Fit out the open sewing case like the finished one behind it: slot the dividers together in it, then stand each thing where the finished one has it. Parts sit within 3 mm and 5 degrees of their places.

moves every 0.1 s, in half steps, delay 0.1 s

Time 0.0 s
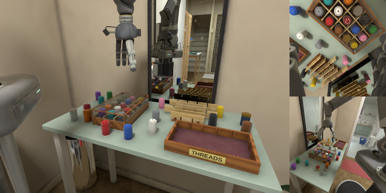C519 R482521440500600500467500595152t500408676i530590678m500590678r470590678e442408361

hold
Ri500503499r500503499
Ri500513494r500513494
Ri500521490r500521490
Ri500528482r500528482
Ri500521485r500521485
Ri500512490r500512490
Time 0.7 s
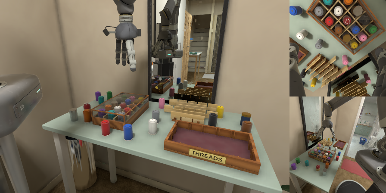C519 R482521440500600500467500595152t500407676i530614666m500590678r470614666e442408361

hold
Ri500508494r500508494
Rt500501500i500507494m500499500r500507494
R504500499t500509500m500491500
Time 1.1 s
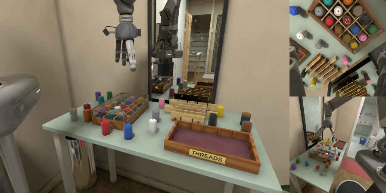C519 R482521440500600500467500595152t500407676i530621661m500590678r470621661e442408361

R508500501t500512500m500488500
R508500501t500511500m500489500
R504500499t500509499m500490499
Rt500508499m500489499
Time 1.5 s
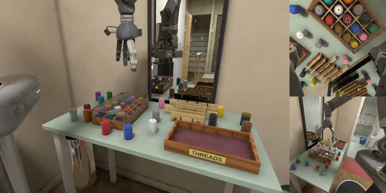C519 R484521440500600500467500595135t500419676i530624657m500578679r470624657e443408361

Rt500507500m500489500
Rt500507500m500488500
Rt500507500m500488500
Rt500507500m500488500 B508500497
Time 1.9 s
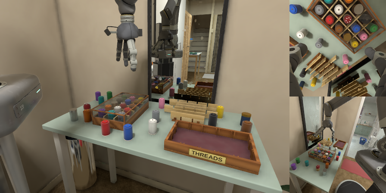C519 R484521440500600500468500595114t500427676i530624657m500564678r470624657e443408361

Rt500508500m500488500 B523500491
Rt500508500m500488500 B538499485
Rt500509500m500488500 B547499481
Rt500509500m500488500 B550499482
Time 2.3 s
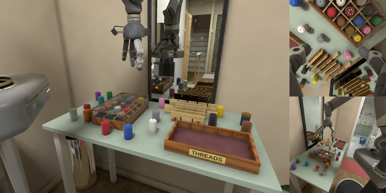C519 R499521440500600500471500596091t500435676i530624657m500550678r470624657e458408364

Rt500510500m500488500 B547499483
Rt500510500m500488500 B537500486
Rt500510500m500488500 B522500492
Rt500510500m500488500
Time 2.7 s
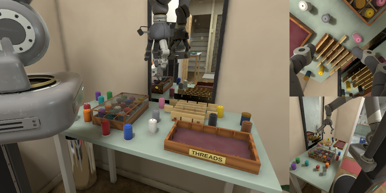C519 R522522441499600500475500597067t500445676i530624657m500536678r470624657e475408366

Rt500511500m500488500
Rt500512500m500488500
Rt500512500m500489500
Rt500513500m500495500
